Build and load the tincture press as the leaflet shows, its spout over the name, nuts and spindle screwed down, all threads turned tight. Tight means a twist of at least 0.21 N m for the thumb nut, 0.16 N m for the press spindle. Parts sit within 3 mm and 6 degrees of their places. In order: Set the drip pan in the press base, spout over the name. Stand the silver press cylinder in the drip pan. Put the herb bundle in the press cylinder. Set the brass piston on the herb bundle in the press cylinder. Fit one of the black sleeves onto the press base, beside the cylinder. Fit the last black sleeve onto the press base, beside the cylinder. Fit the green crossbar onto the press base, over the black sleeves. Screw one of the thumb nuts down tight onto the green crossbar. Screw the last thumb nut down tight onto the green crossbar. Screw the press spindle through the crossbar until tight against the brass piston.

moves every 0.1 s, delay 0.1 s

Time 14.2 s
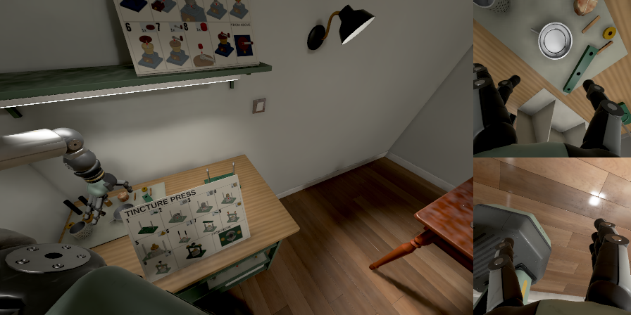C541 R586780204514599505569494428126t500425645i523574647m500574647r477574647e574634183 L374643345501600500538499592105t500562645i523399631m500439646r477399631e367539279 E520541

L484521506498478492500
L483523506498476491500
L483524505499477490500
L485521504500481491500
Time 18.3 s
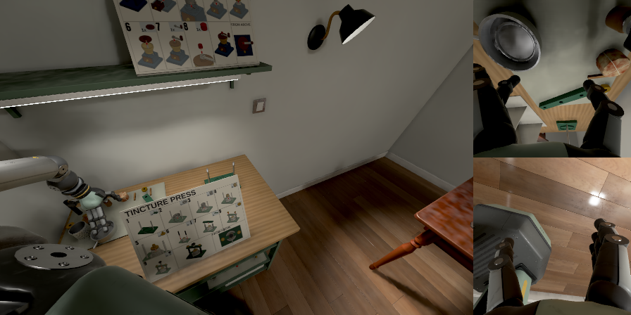C541 R587780204514599505569493428126t500425645i523574647m500574647r477574647e574634182 L359664346525597505484499599106t500563645i523398630m500439646r477400631e368551284 E520541

L486508464
L489512470499500500500
L493514477
L498513487
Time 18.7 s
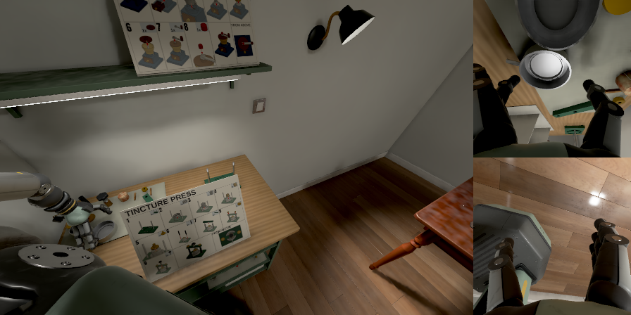C541 R587780204514599505569494428126t500425645i523574647m500574647r477574647e574634183 L353670330525597504484500599106t500563645i523398630m500439646r477400631e367545280 E520541

L501509495
L502505499
hold
hold
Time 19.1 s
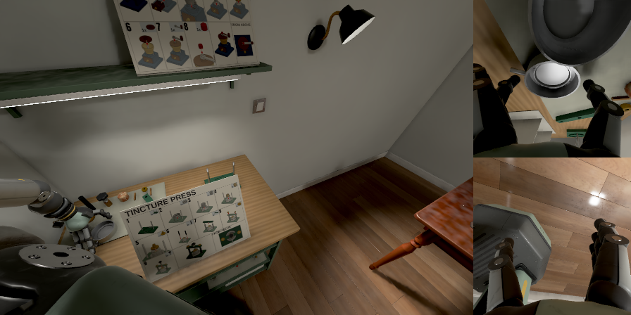C541 R587780204514599505569494428126t500425645i523574647m500574647r477574647e574634183 L353674328525597504484500599106t500563645i523398630m500439646r477400631e367546280 E520541

hold
L501499499500493500500
L501499499500485500500
L501498499501481500500
L500499499500479500500
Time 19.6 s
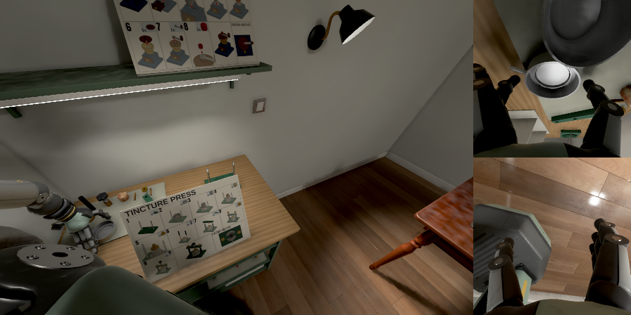C541 R587780204514599505569493428126t500425645i523574647m500574647r477574647e574634182 L353674328525597507473500596106t500563645i523398630m500439646r477400631e366545279 E520541

L501499499500478500500
L501499499500478500500e497497488
L501499499501478500500
L501499499501478500500
